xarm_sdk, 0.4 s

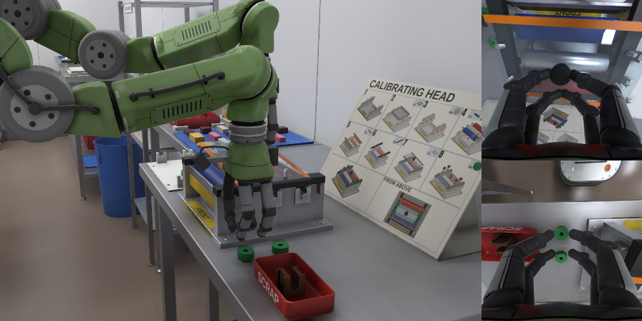R 398 -217 50, -1 0 -100, 1 100 0, 21, tips 19 -18 146, 18 19 146, -18 18 146, -18 -19 146. L 506 -15 137, 0 -6 -100, -1 100 -6, 23, tips 19 17 144, 18 -22 147, -18 -4 145, -18 5 145. Base. Camera 98 -925 381, 36 89 -27, 93 -38 0
right.set_servo_cartesian([397.6, -217.5, 49.7, -180.0, -0.3, 179.5])
right.set_gripper_position(144)
right.move_thumb(18.6, -18.4, 146.2)
right.move_index(18.4, 18.9, 146.4)
right.move_middle(-18.4, 18.2, 146.3)
right.move_ring(-18.4, -18.8, 146.3)
left.set_servo_cartesian([506.5, -15.1, 137.1, -176.6, -0.1, -179.3])
left.set_gripper_position(157)
left.move_thumb(18.6, 17.4, 143.7)
left.move_index(18.4, -22.0, 146.8)
left.move_middle(-18.4, -3.9, 145.4)
left.move_ring(-18.4, 5.2, 145.0)
base.move(0.0, 0.0, 0.0)

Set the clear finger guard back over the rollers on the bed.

right.set_servo_cartesian([398.3, -217.5, 49.7, -179.9, -0.3, 179.5])
right.set_gripper_position(146)
right.move_thumb(18.6, -18.6, 146.2)
right.move_index(18.4, 19.4, 146.4)
right.move_middle(-18.4, 18.6, 146.4)
right.move_ring(-18.4, -19.1, 146.4)
left.set_servo_cartesian([504.7, -13.1, 127.3, -173.6, 0.2, -178.6])
left.set_gripper_position(58)
left.move_thumb(18.9, -10.4, 129.9)
left.move_index(18.4, 24.3, 117.7)
left.move_middle(-18.4, 35.9, 112.6)
left.move_ring(-18.4, -34.6, 113.7)
